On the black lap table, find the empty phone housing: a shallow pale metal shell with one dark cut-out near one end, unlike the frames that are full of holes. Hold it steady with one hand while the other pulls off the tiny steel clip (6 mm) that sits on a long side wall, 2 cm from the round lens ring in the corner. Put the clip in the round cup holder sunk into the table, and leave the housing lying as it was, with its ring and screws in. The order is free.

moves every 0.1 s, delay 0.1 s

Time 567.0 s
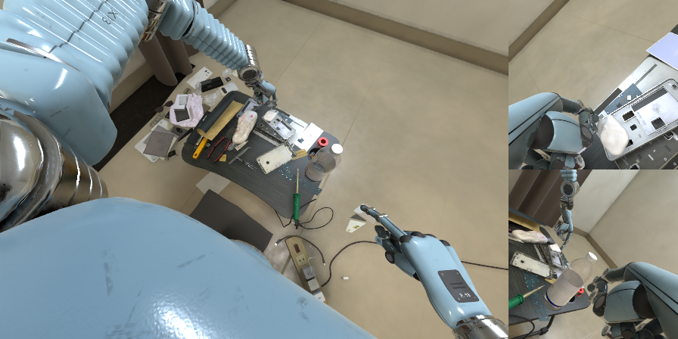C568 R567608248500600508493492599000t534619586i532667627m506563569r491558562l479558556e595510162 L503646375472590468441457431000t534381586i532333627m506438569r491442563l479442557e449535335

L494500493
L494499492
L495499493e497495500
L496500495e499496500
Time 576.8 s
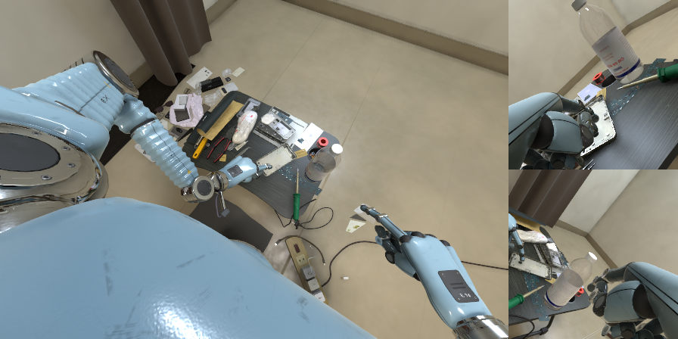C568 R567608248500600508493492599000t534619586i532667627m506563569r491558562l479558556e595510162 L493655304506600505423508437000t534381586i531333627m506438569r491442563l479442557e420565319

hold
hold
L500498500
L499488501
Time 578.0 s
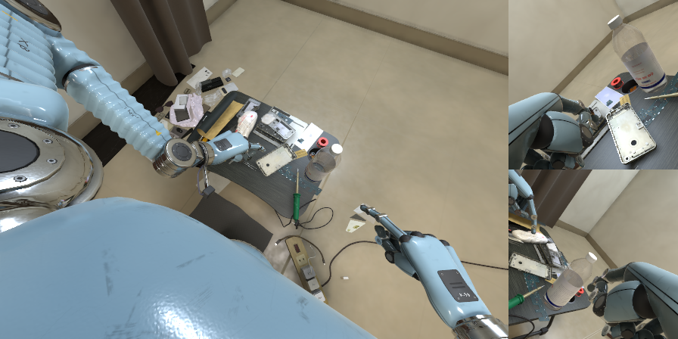C568 R569602246500600508493492599000t534619586i532667627m506563569r491558562l479558556e596505160 L487624309498600499422498437000t534381586i531333627m506438569r491442563l479442557e409531319

L493490507499500502500e501477502
L493490507499500502500e512473508
L492489509499500501500e514470507
L488488511499499502500e501471498
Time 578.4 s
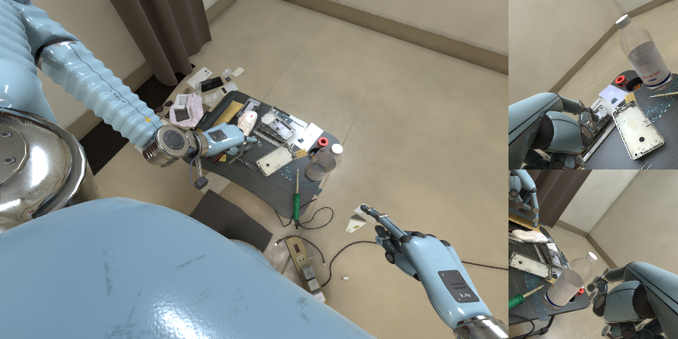C568 R567608248500600508493492599000t534619586i532667627m506563569r491558562l479558556e594510162 L482625314496600497422495437000t534381586i531333627m506438569r491442563l479442557e407526321

L485487514499499503500e480476481
L486488513498500502500e471483474
L489490510
L493494507500500501500
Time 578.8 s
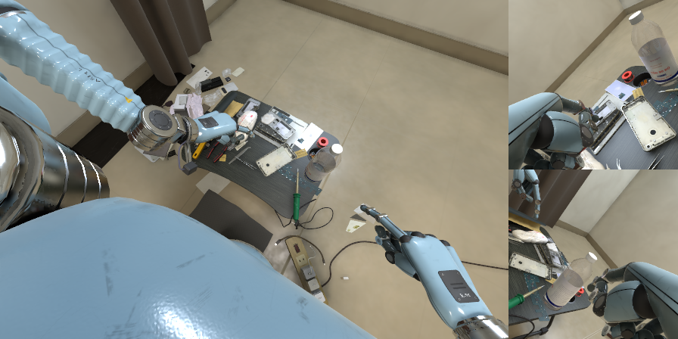C568 R567607248500600508493492599000t534619586i532667627m506563569r491558562l479558556e594510162 L476620319493600495423492437000t534381586i531333627m506438569r491442563l479442557e402516315

hold
L500499500500500500500
hold
hold
hold
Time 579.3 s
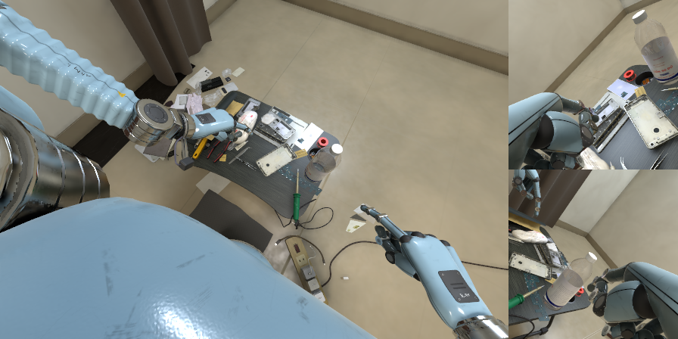C568 R567608248500600508493492599000t534619586i532667627m506563569r491558562l479558556e594510162 L475619320493600495423491437000t534381586i531333627m506438569r491442563l479442557e398515311

L500500500
L504500507
L510501517499499501500
L517501527498499502500e513503513
L522502534498499502500e516506516
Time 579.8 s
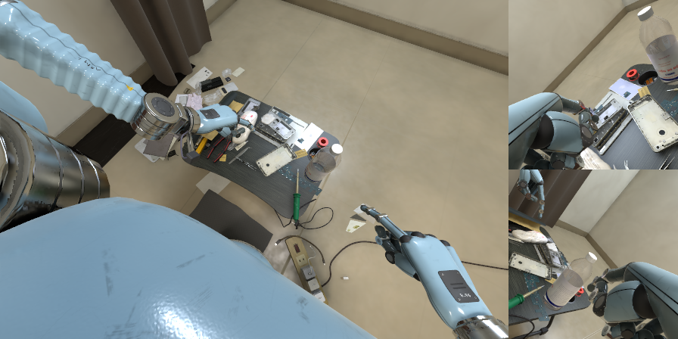C568 R568608248500600508493492599000t534619586i532667627m506563569r491558562l479558556e595510162 L478619326492599493424489436000t534381586i531333627m506438569r491442563l479442557e400515313

L524503537498498502500e520506518
L526504538498498502500e525505519
L526505537498498503500e529505520
L525507536498498503500e533503520
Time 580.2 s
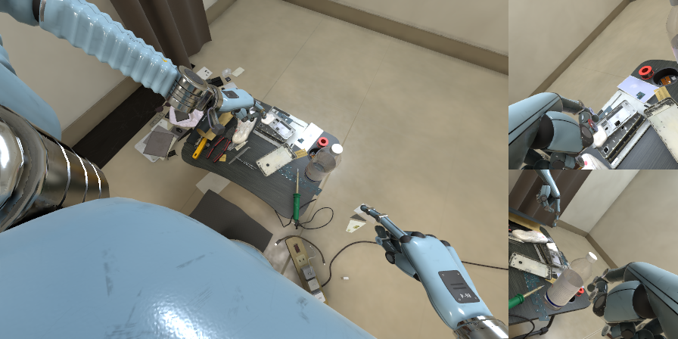C568 R567607248500600508493492599000t534619586i532667627m506563569r491558562l479558556e594510162 L488621341488599489425484435000t534381586i531333627m506438569r491442563l479442557e409517321

L526510536498498503500e538502520
L526512536497497503500e543502519
L525516534497497504500e546505517
L524520532497497505500e545510514
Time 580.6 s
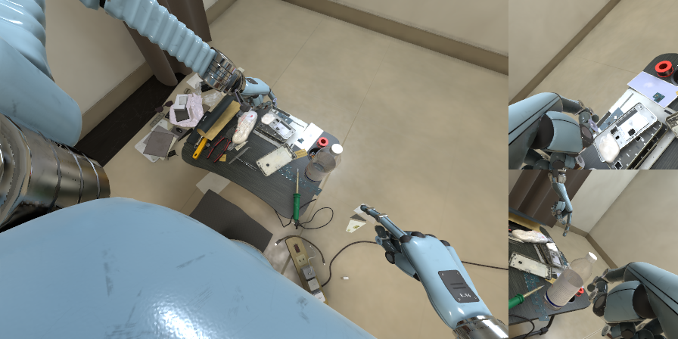C568 R567608248500600508493492599000t534619586i532667627m506563569r491558562l479558556e594510162 L499626357484597483429477434000t534381586i531333627m506438569r491442563l479442557e426518330

L522526528496496506500e544517511
L519533523494495507500e545524508
L514533515495495506500e538524504
L508529507496496505500e528523501
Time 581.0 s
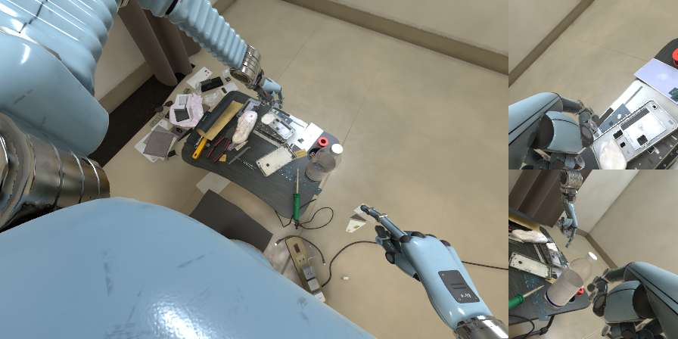C568 R567608248500600508493492599000t534619586i532667627m506563569r491558562l479558556e594510162 L509639368476594474436465432000t534381586i531333627m506438569r491442563l479442557e447524335

L503523503497497504500e516519499
L502518501498498503500e511517499
L500511500499498502500e504512499
L498505498e497507500
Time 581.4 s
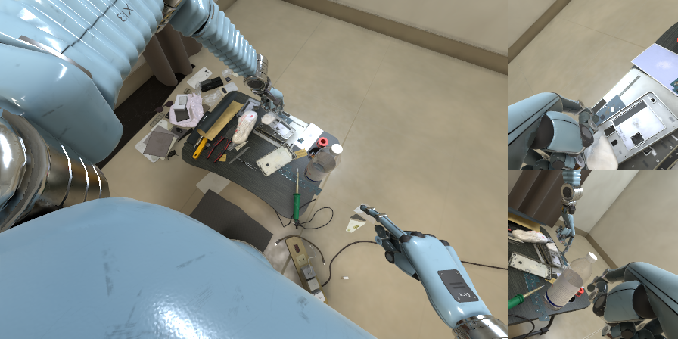C568 R567608248500600508493492599000t534619586i532667627m506563569r491558562l479558556e595510162 L510648369472591468440458432000t534381586i531333627m506438569r491442563l479442557e457533335

L497501496500500500500e492503500
L496500494e492503501
L496499493e491501500
L496500491e492500500
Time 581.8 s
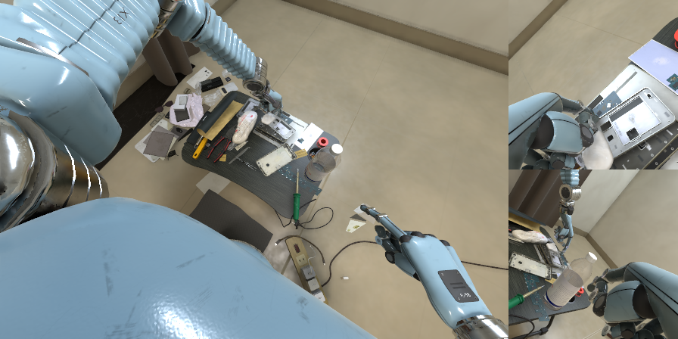C568 R567608248500600508493492599000t534619586i532667627m506563569r491558562l479558556e595510162 L509649367472590468441457431000t534381586i531333627m506438569r491442563l479442557e454534335

L494500490
L495500490
L496499492
L497499494
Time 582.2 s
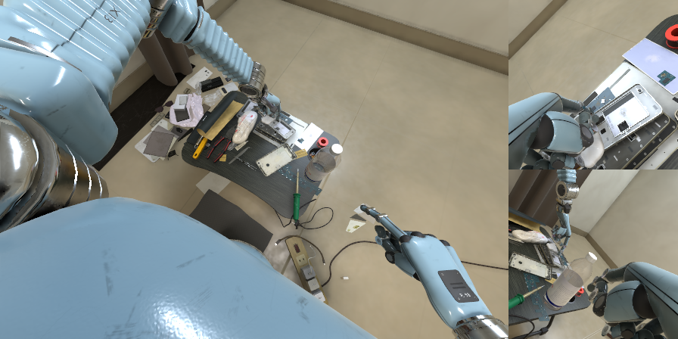C568 R567608248500600508493492599000t534619586i532667627m506563569r491558562l479558556e595510162 L507649363472591468441458431000t534381586i531333627m506438569r491442563l479442557e451535335

L498499496
hold
L500497502
L502493505
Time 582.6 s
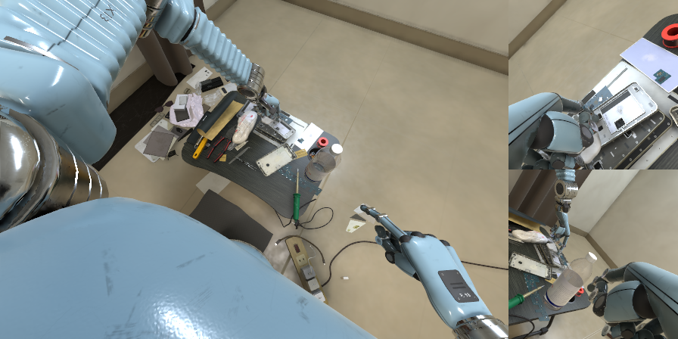C568 R567608248500600508493492599000t534619586i532667627m506563569r491558562l479558556e595510162 L506648362472590468441457431000t534381586i531333627m506438569r491442563l479442557e449534335

L501486507
L498481509
L493478511
L489477511
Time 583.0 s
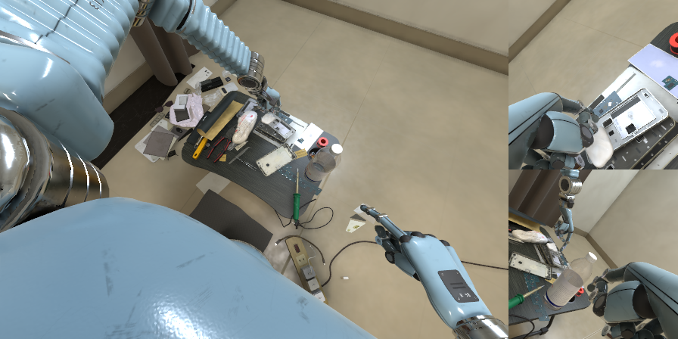C568 R567608248500600508493492599000t534619586i532667627m506563569r491558562l479558556e595510162 L506642365472591468441458431000t534381586i531333627m506438569r491442563l479442557e448530335

L487481510
L488487507
L492494504e490499499
L496497502
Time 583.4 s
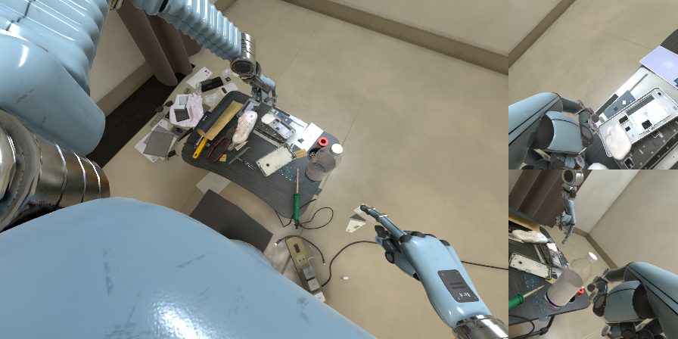C568 R567608248500600508493492599000t534619586i532667627m506563569r491558562l479558556e595510162 L501635369472591468441458431000t534381586i531333627m506438569r491442563l479442557e443525334

hold
hold
L503504504
L506509508
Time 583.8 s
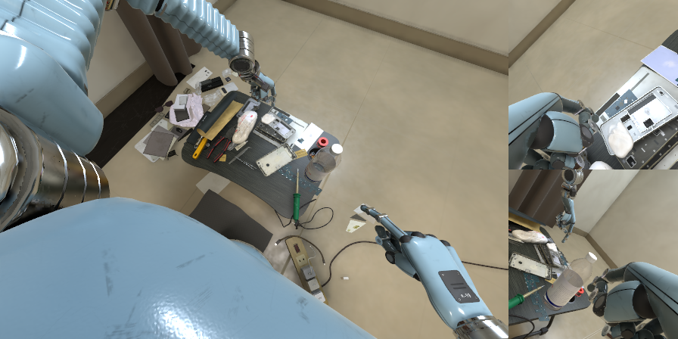C568 R567608248500600508493492599000t534619586i532667627m506563569r491558562l479558556e594510162 L501635370472591468441458431000t534381586i531333627m506438569r491442563l479442557e441525334

L507514508
L506517507
L503520505
L501519502
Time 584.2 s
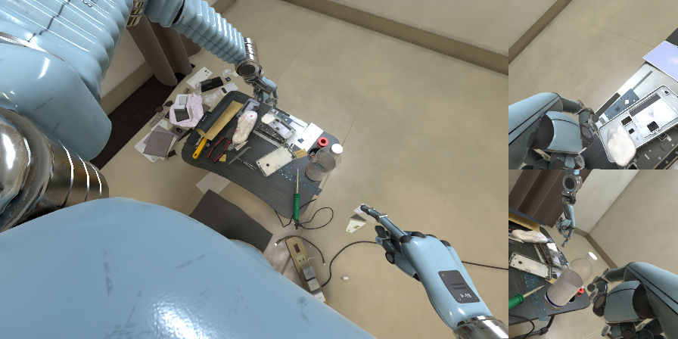C568 R567608248500600508493492599000t534619586i532667627m506563569r491558562l479558556e594510162 L503641373472590468441457432000t534381586i531333627m506438569r491442563l479442557e446530335

L499513500
L498508498
L497503496
L496501494
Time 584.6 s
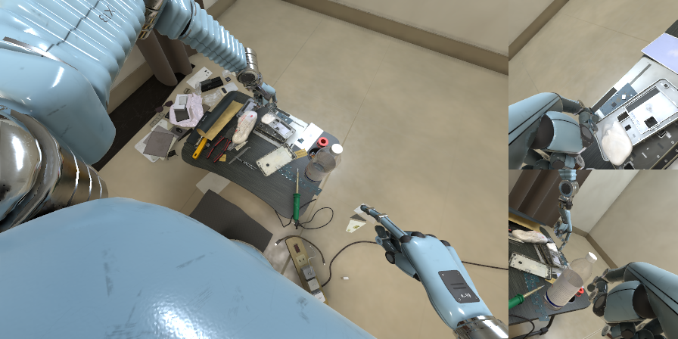C568 R567608248500600508493492599000t534619586i532667627m506563569r491558562l479558556e594510162 L503647372472590468441457432000t534381586i531333627m506438569r491442563l479442557e448535335

L495499494
L494499493
L493499493e495495500
L493499492
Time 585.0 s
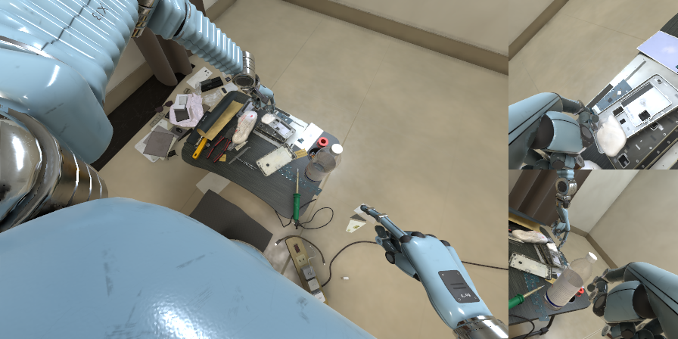C568 R567608248500600508493492599000t534619586i532667627m506563569r491558562l479558556e594510162 L501647370472591468441458431000t534381586i531333627m506438569r491442563l479442557e446534335

L494499491
L494499492
L493499492
L493499492
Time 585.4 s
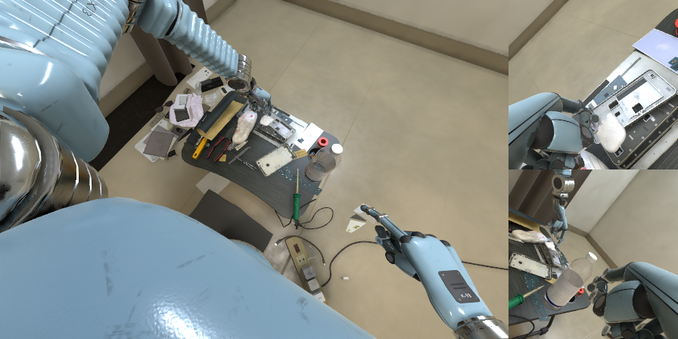C568 R567608248500600508493492599000t534619586i532667627m506563569r491558562l479558556e594510162 L498646366472591468441458431000t534381586i531333627m506438569r491442563l479442557e443533334

L494499493
L495499493
L496500494
L497500497
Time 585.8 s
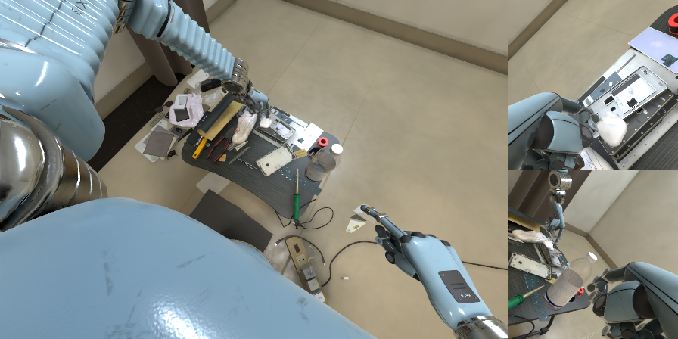C568 R567608248500600508493492599000t534619586i532667627m506563569r491558562l479558556e594510162 L495646363472591468441458431000t534381586i531333627m506438569r491442563l479442557e439532334

hold
hold
L501497502
L503494504
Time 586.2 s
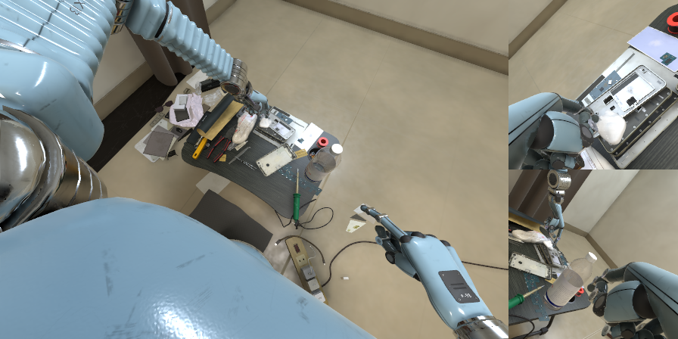C568 R567608248500600508493492599000t534619586i532667627m506563569r491558562l479558556e594510162 L495646363472591468441457431000t534381586i531333627m506438569r491442563l479442557e438532334

L505489506
L506484507
L505479506e502484500
L504476504e501483500
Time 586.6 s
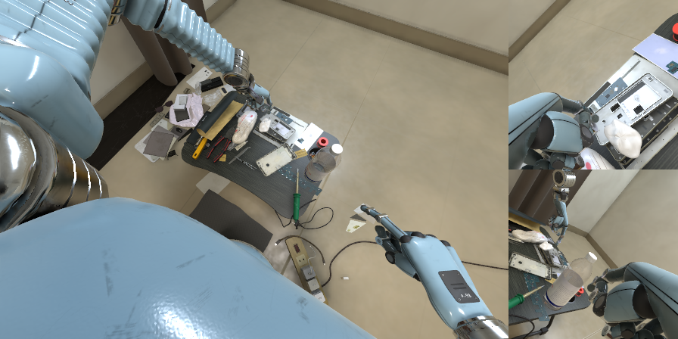C568 R567608248500600508493492599000t534619586i532667627m506563569r491558562l479558556e594510162 L497641365472591468441458431000t534381586i531333627m506438569r491442563l479442557e439529334

L503479503
L501485502
L500492501
L500497499
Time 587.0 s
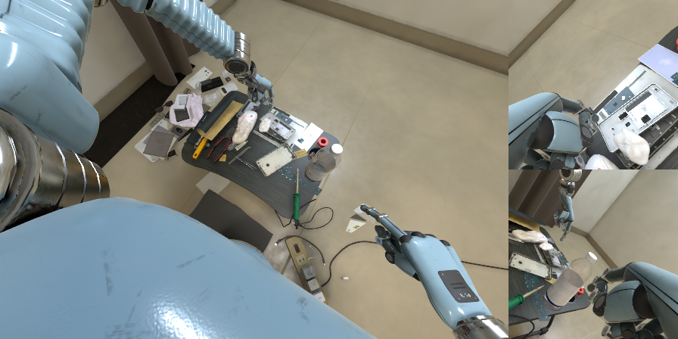C568 R567608248500600508493492599000t534619586i532667627m506563569r491558562l479558556e595510162 L498633367472591468441458431000t534381586i531333627m506438569r491442563l479442557e438523334

hold
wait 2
L500499500
L496493498503501498500
L491485495506502495500
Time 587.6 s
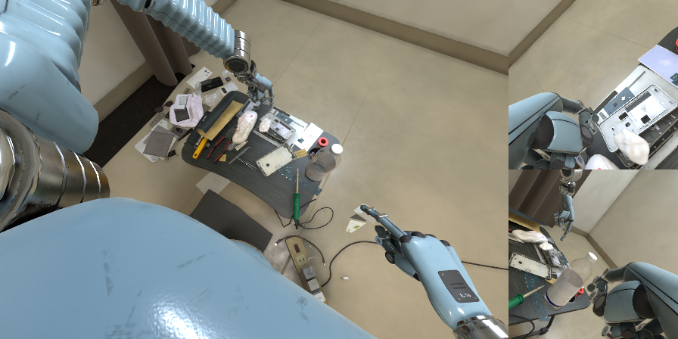C568 R567608248500600508493492599000t534619586i532667627m506563569r491558562l479558556e594510162 L498632367472591469441458431000t534381586i531333627m506438569r491442563l479442557e438523333

L484480489508503492500
L478478483509504490500
L471479477509504489500
L467481473509504490500
